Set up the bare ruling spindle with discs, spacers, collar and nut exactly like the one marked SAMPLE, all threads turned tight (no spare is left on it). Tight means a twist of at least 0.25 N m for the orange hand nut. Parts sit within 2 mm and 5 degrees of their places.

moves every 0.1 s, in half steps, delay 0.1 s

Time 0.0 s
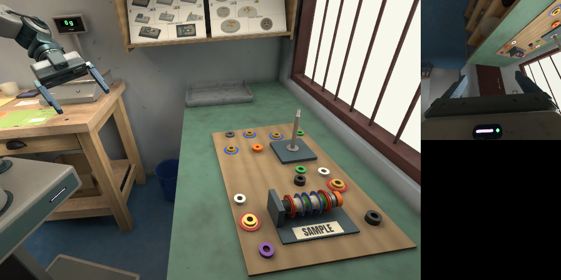C532 R418548380559563451570489571110e342468343

hold
B500500503
B500500511
B500500522
B500500533
B500500543
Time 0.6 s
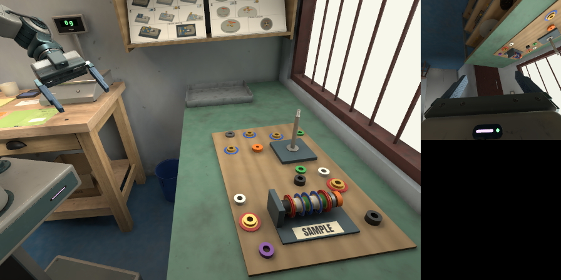C532 R416548385562563454566489574110e342468344

B500500551
R499500502 B500500559
B500500565
B500500571
B500500576
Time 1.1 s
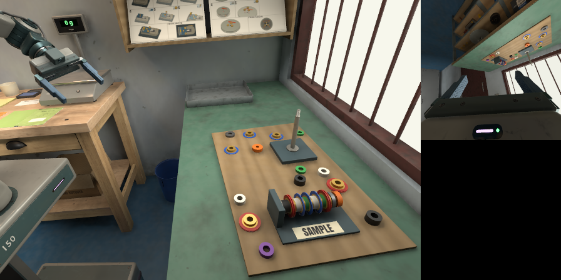C532 R404548404571563469547489587110e342468348

B500500579
B500500580
B500500579
B500500578
B500500575
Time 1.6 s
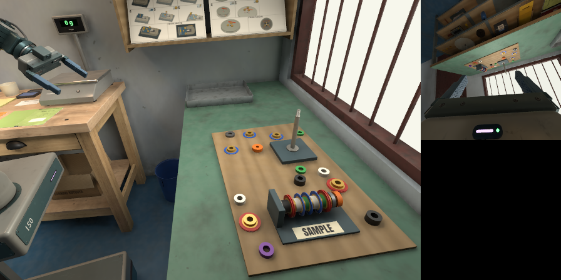C532 R386548423577563489522489597110e341468351

B500500570
B500500564
B500500557
B500500549
B500500539
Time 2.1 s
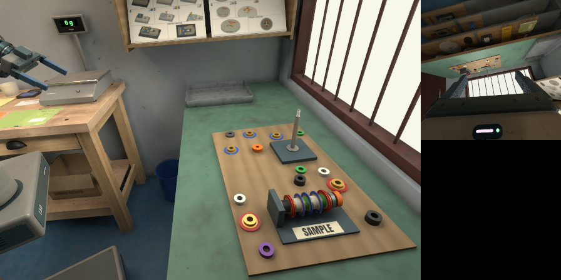C532 R364548435577563510496489599110e339468355

R502500499 B500500529
B500500519
hold
R502500499 B504500496
B514500482
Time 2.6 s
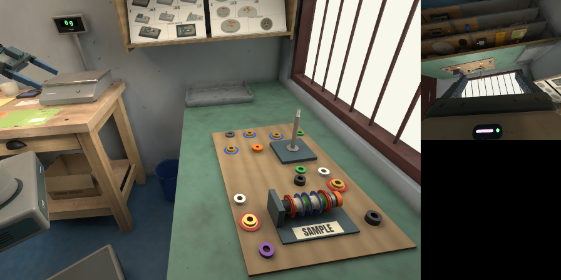C532 R358548437576563514490489599110e339468355

B525499467
R507502502 B536498454
R504500499 B545498444
R504500499 B551497437
B556496430
